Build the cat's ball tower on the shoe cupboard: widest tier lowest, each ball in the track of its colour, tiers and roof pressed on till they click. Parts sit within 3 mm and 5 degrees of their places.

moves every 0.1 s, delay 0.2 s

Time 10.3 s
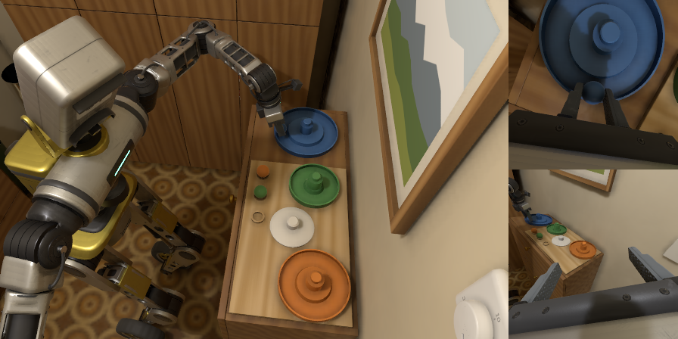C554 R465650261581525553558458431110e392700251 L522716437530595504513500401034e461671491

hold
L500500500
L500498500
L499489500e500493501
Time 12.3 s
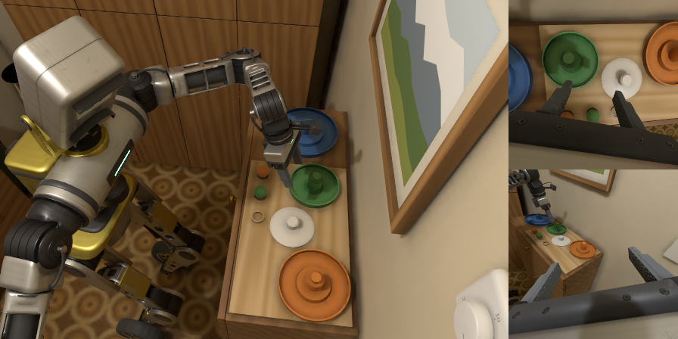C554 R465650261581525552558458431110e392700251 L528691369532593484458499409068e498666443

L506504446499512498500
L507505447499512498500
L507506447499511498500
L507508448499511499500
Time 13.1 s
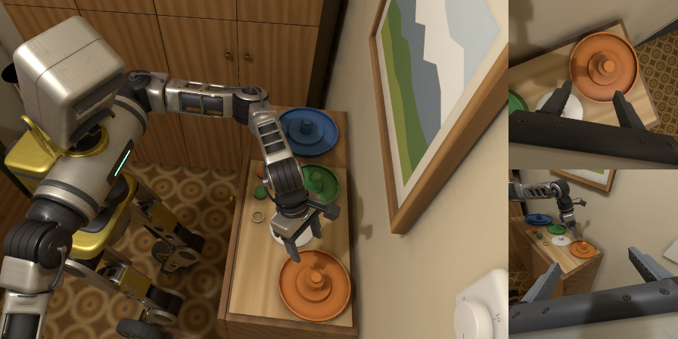C554 R465650261581525552558458431110e392700251 L533697323528592473431500427068e498665405

L503506495
L502503500
hold
hold
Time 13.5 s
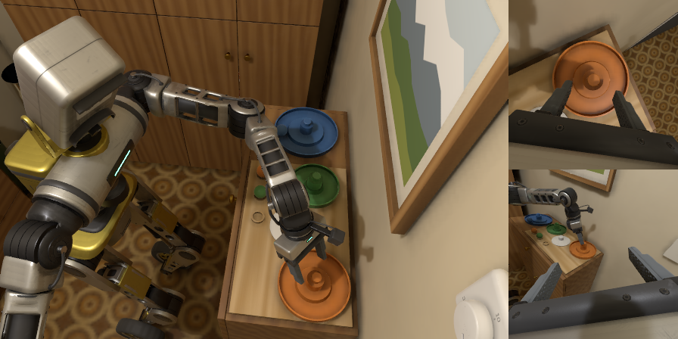C554 R465650261581525553558458431110e392700251 L535700320529592473430501428068e497666401

hold
L502508498
L505517495
L507523493
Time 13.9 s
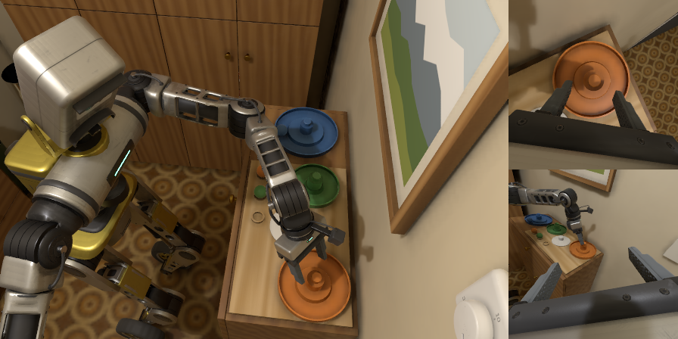C554 R465650262581525553558458431110e392700251 L535703319529592473430500428068e497667401

L508525493
L506520495
L504512497
L502505498
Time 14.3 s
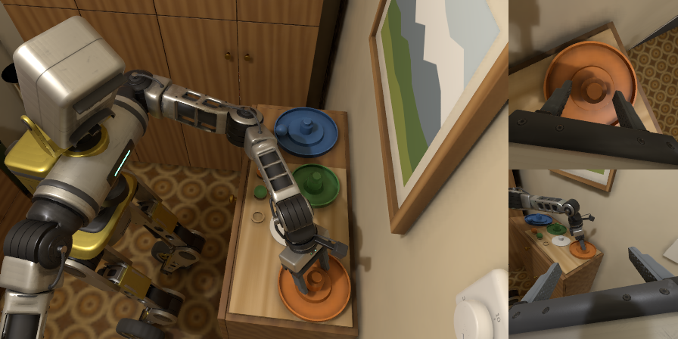C554 R465650261581525553558458431110e392700251 L538711317528592473431500428068e495671398

hold
hold
L500500500500500500460
L500500500500500500460
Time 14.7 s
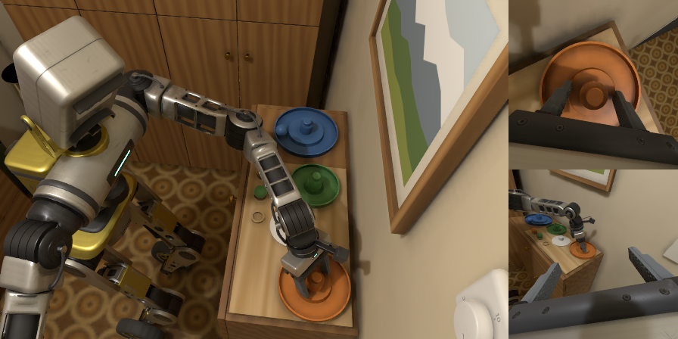C554 R465650261581525553558458431110e392700251 L539713316529592473430500428068e495671397

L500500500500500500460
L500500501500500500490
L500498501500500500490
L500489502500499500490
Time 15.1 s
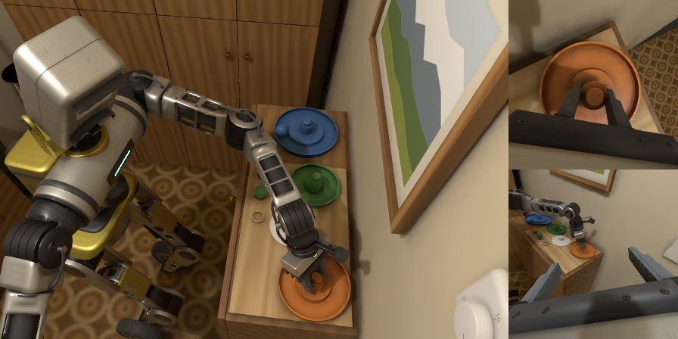C554 R465650261581525553558458431110e392700251 L539713316529592473430500428039e495671397

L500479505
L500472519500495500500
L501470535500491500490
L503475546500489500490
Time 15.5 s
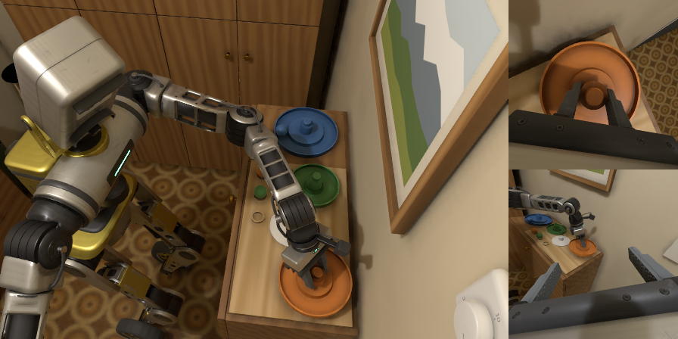C554 R465650261581525553558458431110e392700251 L539705320530592474433500426040e496668401

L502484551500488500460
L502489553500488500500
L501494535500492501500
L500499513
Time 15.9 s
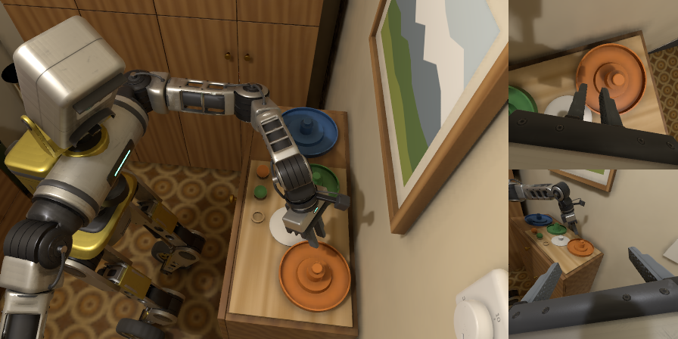C554 R465650262581525553558458431110e392700251 L540696344535591479448500414000e500665420

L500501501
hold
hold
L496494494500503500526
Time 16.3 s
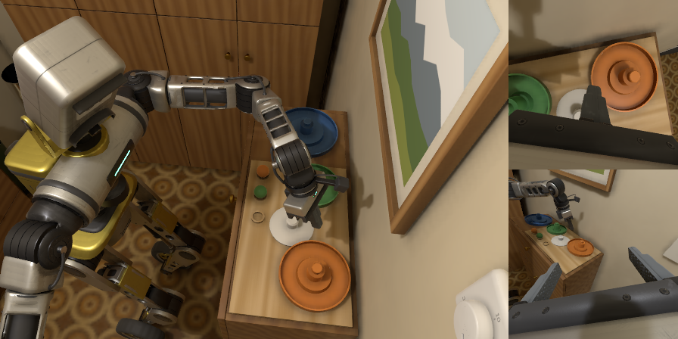C554 R465650261581525553558458431110e392700251 L540696345534592480449500414000e500665422

L491490485501508501540
L490496469502512501540
L491505457502514501528
L494512462501510501500
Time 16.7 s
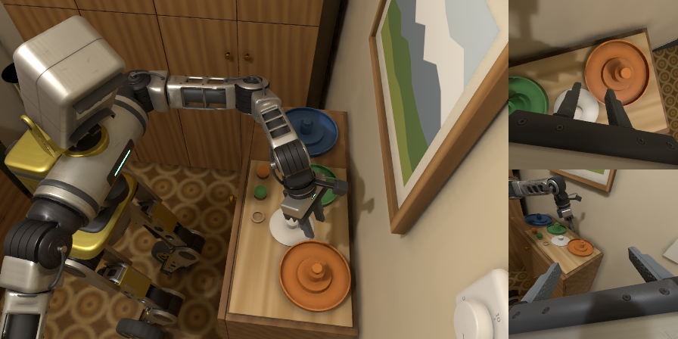C554 R465650262581525553558458431110e392700251 L536694335530593477438501422068e500664416

L498514474500504500500
L501512487
L502507494
hold
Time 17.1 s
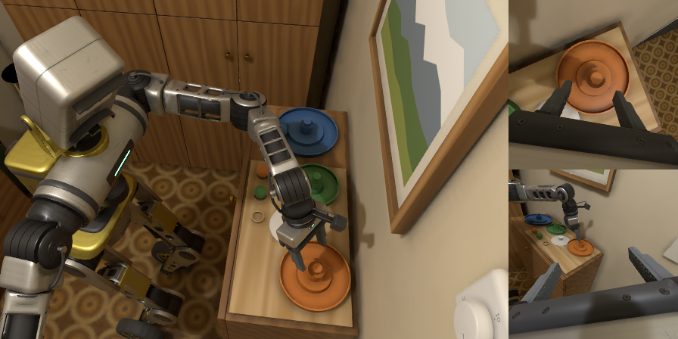C554 R465650261581525553558458431110e392700251 L535699325528593476433501426068e498665405

hold
hold
L502508498
L505518496
L507524494
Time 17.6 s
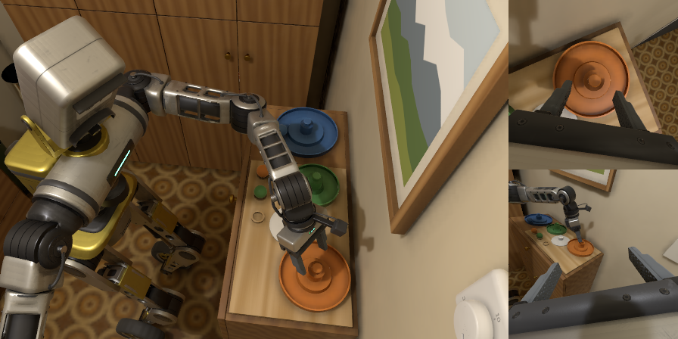C554 R465650261581525553558458431110e392700251 L536700325528593476433501426068e498666404

L507525494
L505520495
L504512497
L502506499
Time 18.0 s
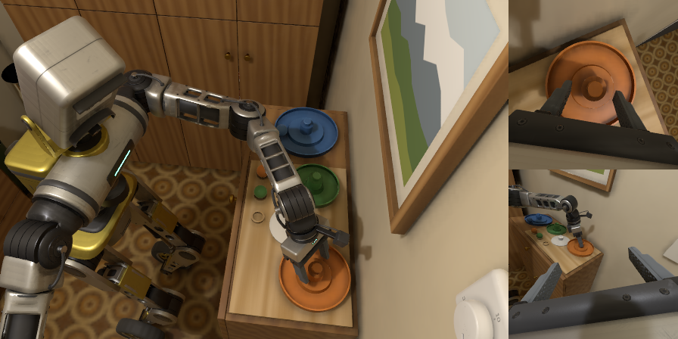C554 R465650261581525553558458431110e392700251 L539710322528593476433501426068e497670402

hold
hold
L500500500500500500460
L500500500500500500460
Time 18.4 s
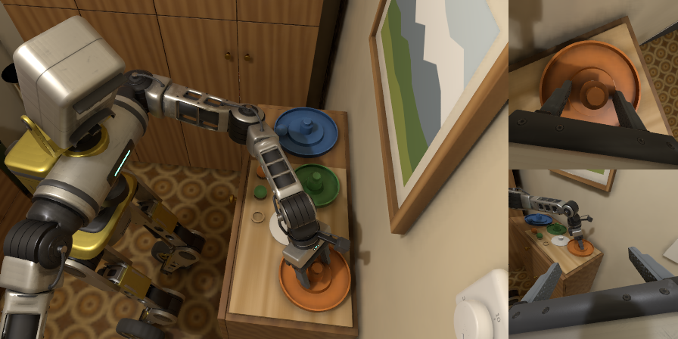C554 R465650261581525553558458431110e392700251 L539712322528593476433501426068e497671401

L500500500500500500460
L500500500500500500461
L500498501
L500488502
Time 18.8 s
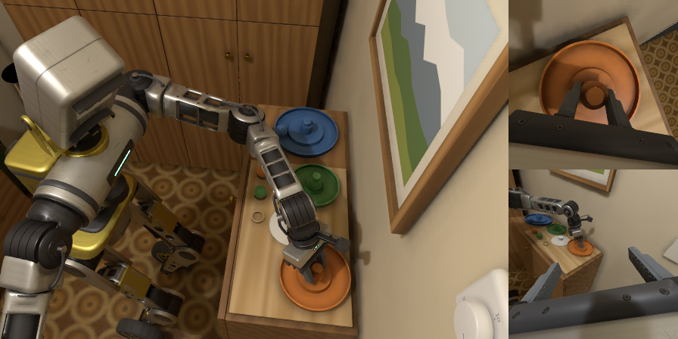C554 R465650261581525553558458431110e392700251 L539713322528593476433501426039e497671401

L500477506500499500500
L501471522500494500500
L502469538500490500500
L502475549500488500500
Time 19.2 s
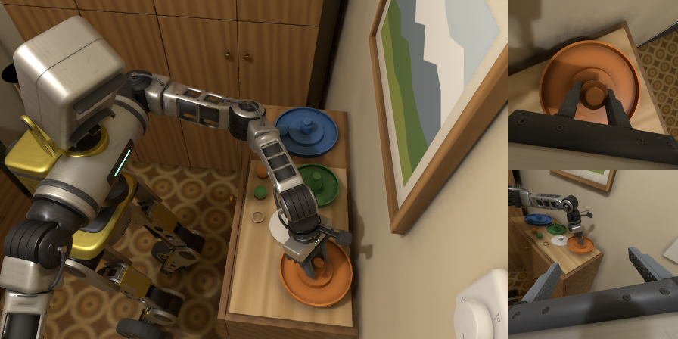C554 R465650261581525553558458431110e392700251 L539704326529593477436501423039e498667405

L501483554500488500500
L502488556500488500500
L502490557500488500500
L502493557500488500500
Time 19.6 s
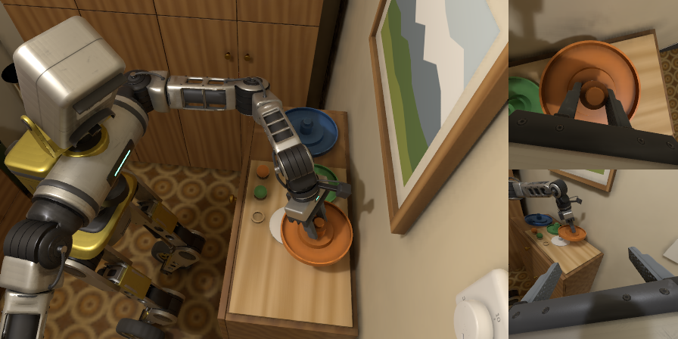C554 R465650261581525553558458431110e392700251 L540696349534592482451501413039e500664425

L501495557500488500500
L501496557500487501500
L502497558500487501500
L502499558500488500500
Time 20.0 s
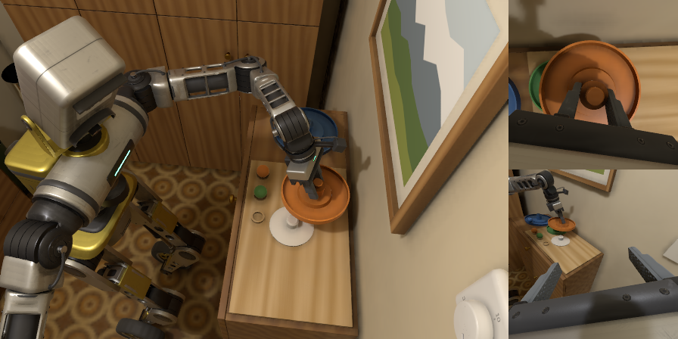C554 R465650261581525553558458431110e392700251 L541693374537592488468500405039e498665445

L501499557500488500500
L501499557500488500500
L502500557500488500500
L501502557500488500500
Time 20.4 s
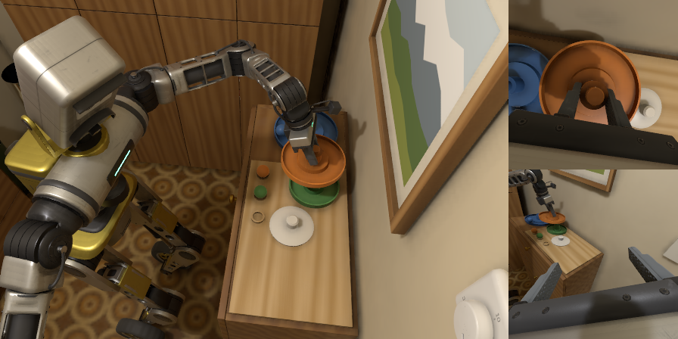C554 R465650261581525553558458431110e392700251 L542692403539592495488500401039e490666463

L501503556501488500500
L501504556501488500500
L501506553500489500500
L501509543500492500500
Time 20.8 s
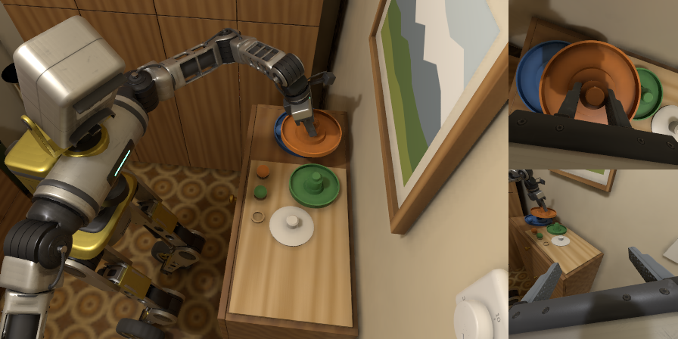C554 R465650261581525553558458431110e392700251 L542694425539592502504500400039e479667477

L501511531500496500500
L501510517
L500506505
L500503500
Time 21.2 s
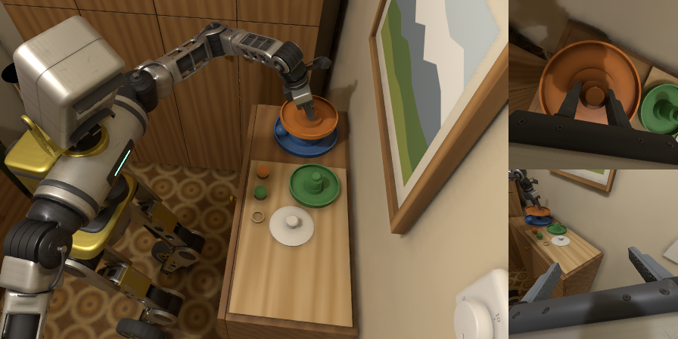C554 R465650262581525553558458431110e392700251 L543698439539592504512500401039e471668484

hold
hold
hold
L499503499
L499506499
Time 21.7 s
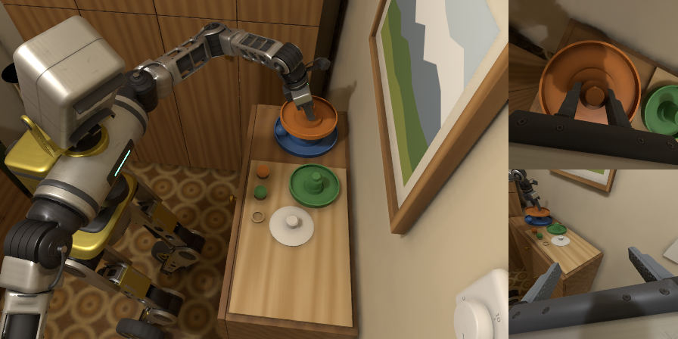C554 R465650261581525553558458431110e392700251 L543699439539592505512500401039e471669484

L500507500
L500507500
L500508500
L500509500
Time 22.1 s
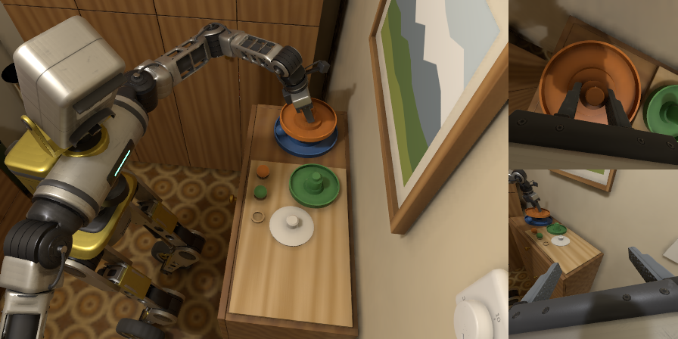C554 R465650261581525553558458431110e392700251 L543702439539592505512500401039e471669484

L499510500
L499511500
L500514500
L500516500
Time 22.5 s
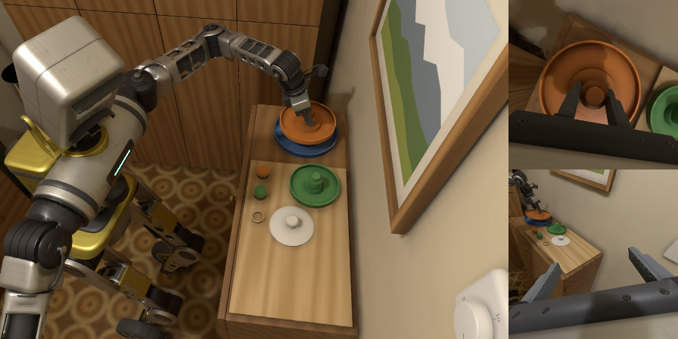C554 R465650261581525553558458431110e392700251 L543704439539592505512500401039e470670485

L500517500
L500516500
L500511500
L500506500
L500502500
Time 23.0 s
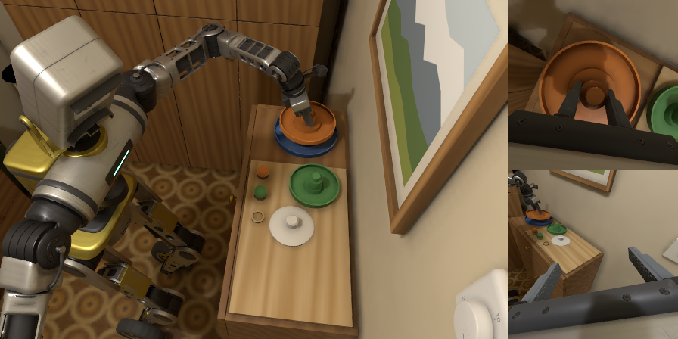C554 R465650261581525553558458431110e392700251 L543704439540591505512500401039e470670485

L500499500
hold
hold
hold
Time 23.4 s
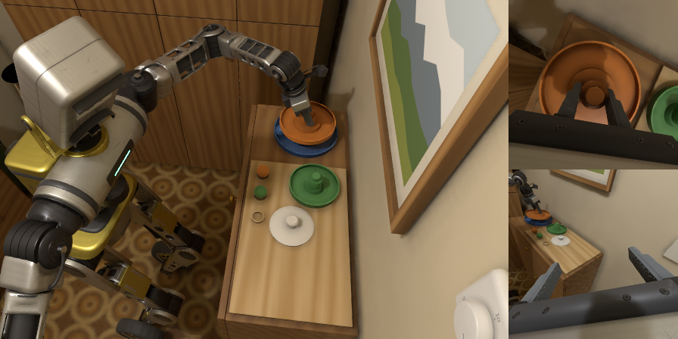C554 R465650261581525553558458431110e392700251 L543704439539592505512500401039e470670485

L499499500500500500524
hold
L500500500
hold
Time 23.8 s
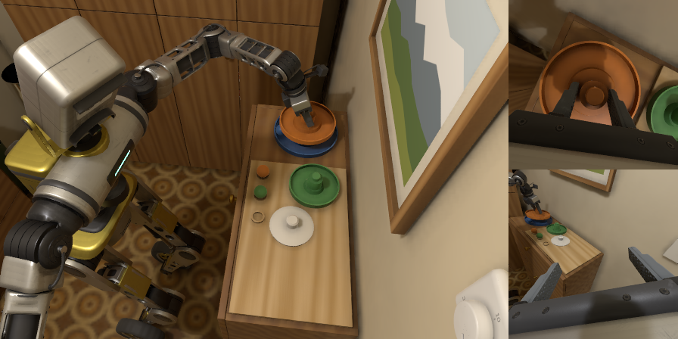C554 R465650261581525553558458431110e392700251 L542704439539592505512500401063e470670485

L496496499
L489486497500501501500
L480480489500504501500
L470479477500509502500
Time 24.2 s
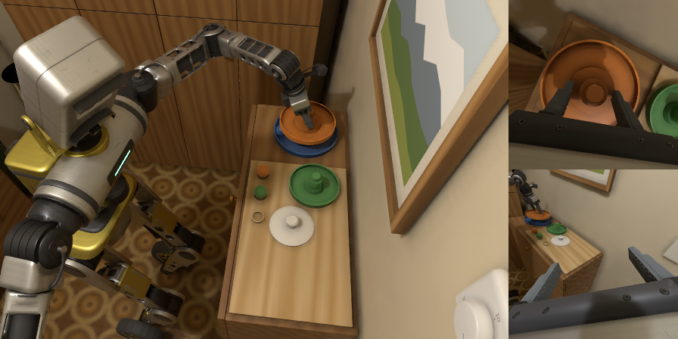C554 R465650261581525553558458431110e392700251 L540701438539592504511500401063e470669485

L463483467501513504500
L461490461501514504500e509495494
L462497458500514504500e513496491
L463501456500514504500e517498487
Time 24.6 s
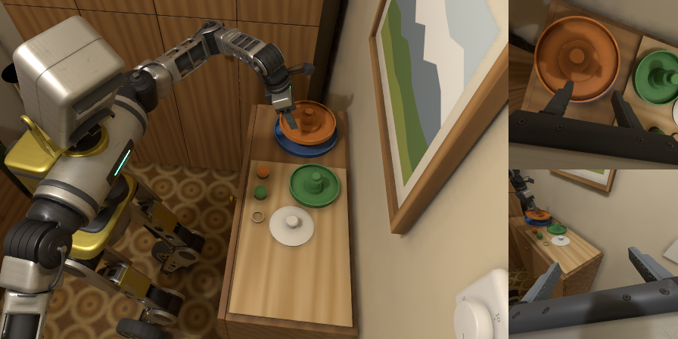C554 R465650261581525553558458431110e392700251 L523694423535594498492501400063e471667484

L465505456500514504500e520500483
L466509456500514504500e522500480
L472513461500511504500
L482516471500507502500
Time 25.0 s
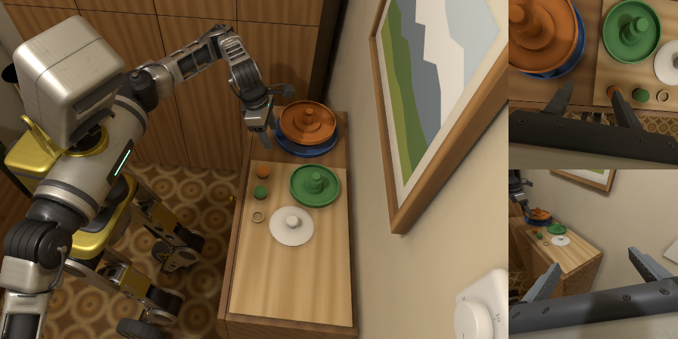C554 R465650261581525553558458431110e392700251 L510696406530595492473501404063e479667477

L491516482
L497511492
L500505498
hold
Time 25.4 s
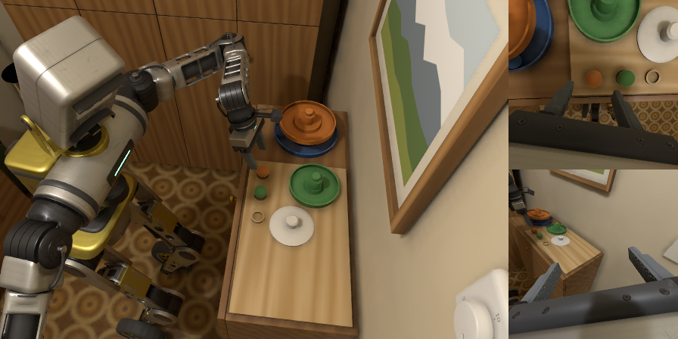C554 R465650261581525553558458431110e392700251 L504702397527596491467500405063e484669472

hold
hold
L503508500
L506517499
L507524499
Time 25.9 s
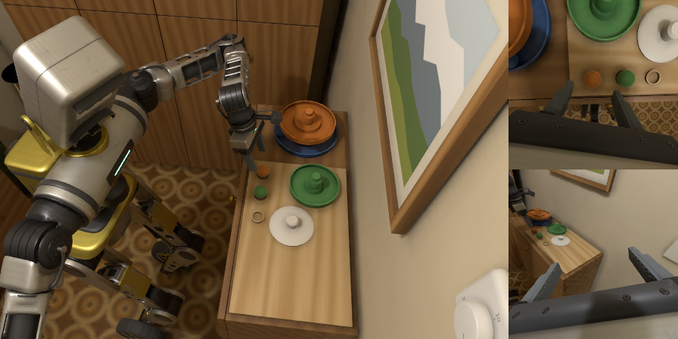C554 R465650261581525553558458431110e392700251 L505704397527596491467500405063e484670472

L507525499
L506520499
L504513499
hold
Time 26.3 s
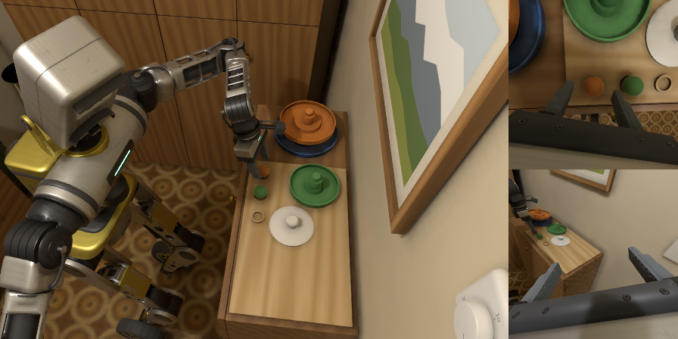C554 R465650261581525553558458431110e392700251 L508713397527596491467500405063e483674472

hold
L500500500
L500500500500500500460
L500500500500500500460
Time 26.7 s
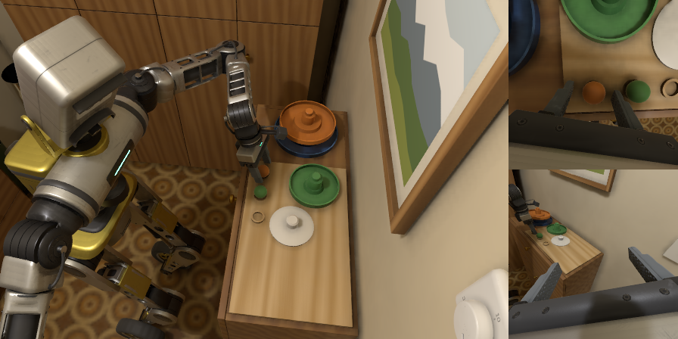C554 R465650261581525553558458431110e392700251 L508715397527596491467500405063e483675472

L500500500500500500460
L500500500500500500490
L500495501500500500490
L501486502500500501490
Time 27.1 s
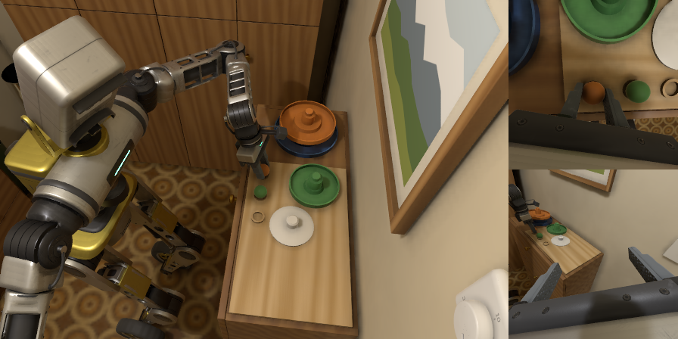C554 R465650261581525553558458431110e392700251 L508715397527596491467500405034e483675472

L505479510500497500500
L511474523500491499500
L515474535500486500500
L518478540500485500500
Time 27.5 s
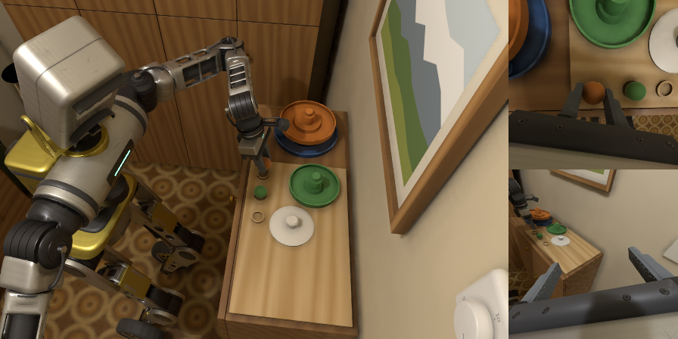C554 R465650261581525553558458431110e392700251 L511707402528596492473500404034e481671475

L519484543500485499500
L520488544500484499500
L520491544501485499500
L519496543501486499500
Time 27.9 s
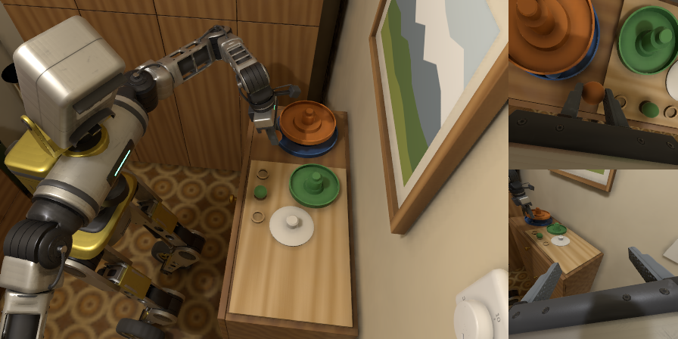C554 R465650261581525553558458431110e392700251 L519699420530596499497499400034e473668483

L516502536500489499500
L511508525
L506510514
L502508505
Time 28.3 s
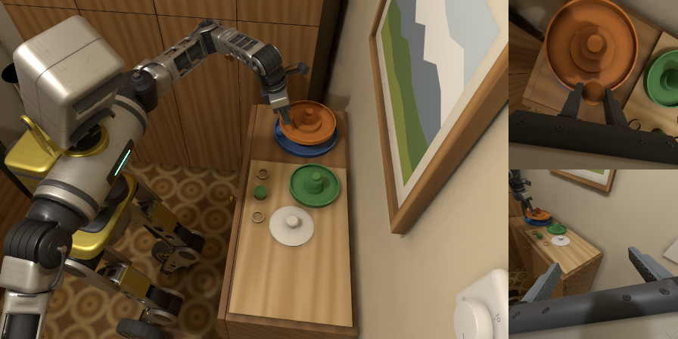C554 R465650262581525553558458431110e392700251 L526700437530595503512500401034e466668488

L500504500
hold
hold
hold
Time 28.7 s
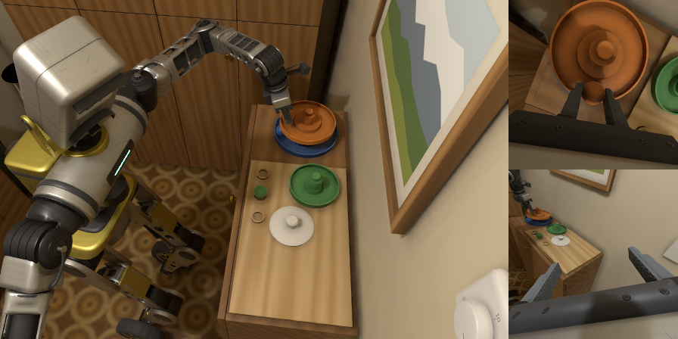C554 R465650261581525553558458431110e392700251 L527702437530595504512500401034e465669488

L500505500
L500511500
L500512500
L500509500500500500510
hold
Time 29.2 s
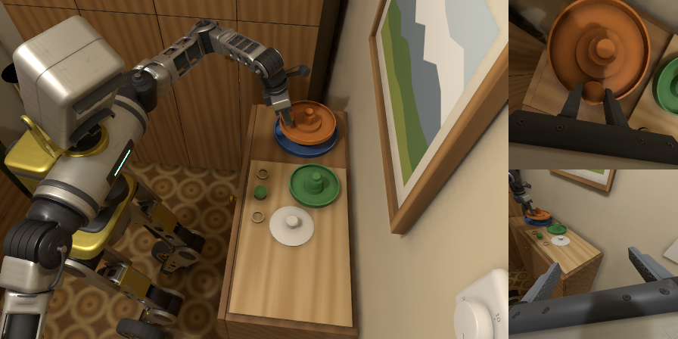C554 R465650261581525553558458431110e392700251 L527705437530595504512500401034e464669489

hold
L500500500
L500498500
L499489500
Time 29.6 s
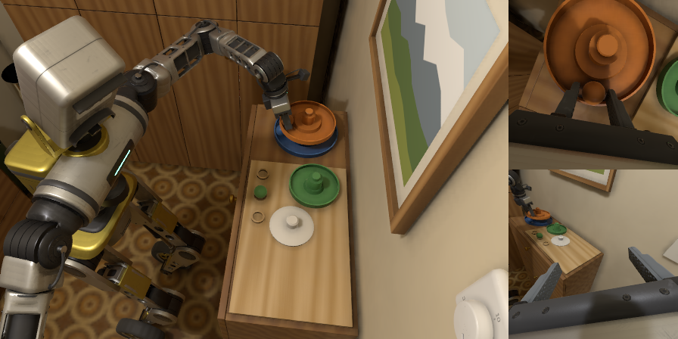C554 R465650261581525553558458431110e392700251 L527706437530595504512500401044e464670489

L499478499500501500524e504493499
L500465493500505499500e510491495
L502457485500509499500e516490488
L505462472500511499500
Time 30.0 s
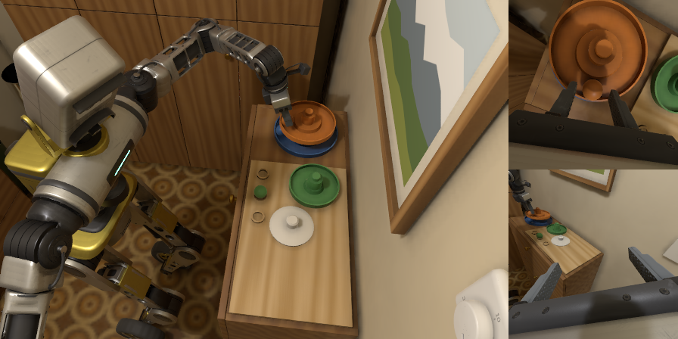C554 R465650262581525553558458431110e392700251 L526697436531595502509500400068e466667488

L509473460500511499500
L512488452500511499500
L513501449500511499500
L513510449500511499500
